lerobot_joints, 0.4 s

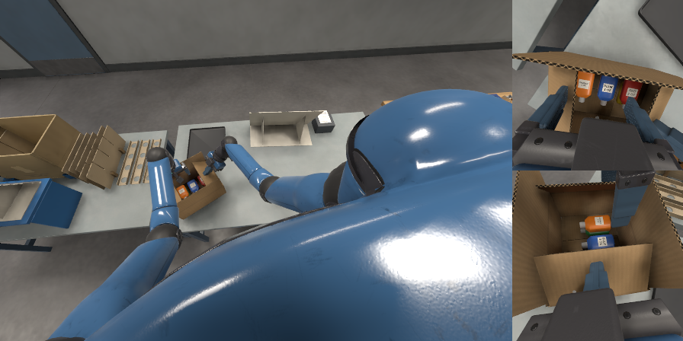R joints -6 22 62 43 -78 -100, 574 -14 149, 6 68 -73, 98 9 17, 0. L joints -11 27 69 -2 -90 16, 608 119 170, 10 2 -99, 9 -100 -1, 94. Torso joints 800. Base. Head -30 62. Camera 85 -32 947, 41 -24 -88, -50 -86 0
{"right_j1.pos": -5.9, "right_j2.pos": 22.1, "right_j3.pos": 61.9, "right_j4.pos": 43.4, "right_j5.pos": -77.9, "right_j6.pos": -100.4, "right_grip.pos": 0, "left_j1.pos": -11.3, "left_j2.pos": 26.6, "left_j3.pos": 69.4, "left_j4.pos": -2.1, "left_j5.pos": -90.2, "left_j6.pos": 16.5, "left_grip.pos": 100, "t1.pos": 799.8, "forward.pos": 0.0, "left.pos": 0.0, "turn_left.pos": 0.0, "pan.pos": -30.2, "tilt.pos": 61.9}

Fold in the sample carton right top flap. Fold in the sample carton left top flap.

{"right_j1.pos": -7.3, "right_j2.pos": 24.2, "right_j3.pos": 52.7, "right_j4.pos": 44.7, "right_j5.pos": -71.8, "right_j6.pos": -104.4, "right_grip.pos": 0, "left_j1.pos": -13.3, "left_j2.pos": 28.5, "left_j3.pos": 59.1, "left_j4.pos": -1.9, "left_j5.pos": -81.8, "left_j6.pos": 18.9, "left_grip.pos": 100, "t1.pos": 799.5, "forward.pos": -0.1, "left.pos": -0.1, "turn_left.pos": 0.0, "pan.pos": -30.2, "tilt.pos": 61.9}
